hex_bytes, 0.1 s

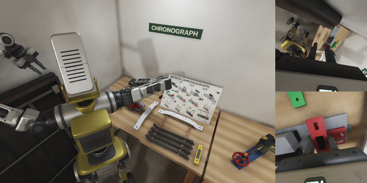R -43 841 936, 0 100 1, 83 0 -55, 40. L -557 383 706, 28 91 30, 32 -38 87, 26. Base. Camera 886, -1 61 79, 100 1 0

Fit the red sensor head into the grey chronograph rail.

8008008008008008008CA800800800800800800C2E800800800
